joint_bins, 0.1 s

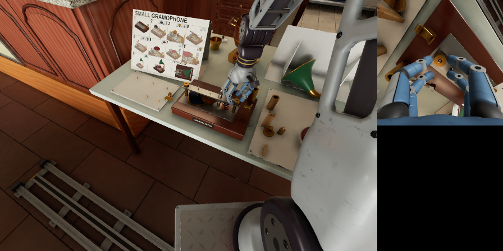R joints 3 26 116 0 38 -108, 788 -23 107, 0 0 -100, -26 97 0, 27, tips 18 -22 147, 18 21 147, -18 22 147, -18 -22 147. Torso joints 339. Base. Head -3 53. Camera 310 187 554, 61 -3 -79, -4 -100 0

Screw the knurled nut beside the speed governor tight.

128 128 128 128 128 128 39 128 129 128 128 127 128 128 127 128 128 129 128 128 128 128 128 128 128
